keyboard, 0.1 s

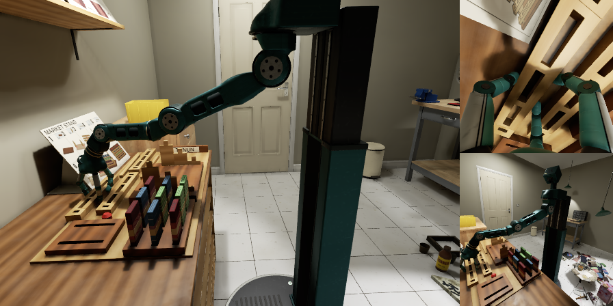R -510 442 872, 0 100 0, 100 0 3, 62, tips 0 -42 156, 33 19 152, -33 19 153. Base. Camera 472, -1 32 95, 100 3 0

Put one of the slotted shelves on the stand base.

> r8 x15
